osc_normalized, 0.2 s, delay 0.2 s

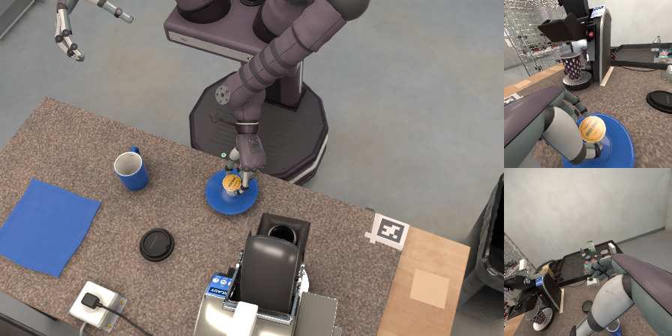R 547 -81 1234, 28 77 -58, 94 -35 -2, 114, tips 15 -24 137, 21 109 141, 4 109 141, -13 110 136, -28 111 118. L 579 201 814, 41 -25 -88, -63 -77 -7, 23, tips 16 -15 139, 15 -68 140, 7 -38 65, -10 -37 58, -23 -35 52. Camera 1119 560 1993, -44 -24 -86, -40 92 -5

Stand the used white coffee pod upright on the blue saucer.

[0.000, 0.000, 0.000, 0.000, 0.000, 0.000, -1.00, 0.000, 0.000, 0.000, 0.000, 0.000, 0.000, 0.000, 0.000, 0.000, 0.000, 0.000, 0.000, 0.000, 0.000, 0.000, 0.002, -0.013, -0.050, 0.000, 0.000, 0.000, 0.86, 0.000, 0.000, 0.000, 0.000, 0.000, 0.000, 0.000, 0.000, 0.000, 0.000, 0.000, 0.000, 0.000, 0.000, 0.000]
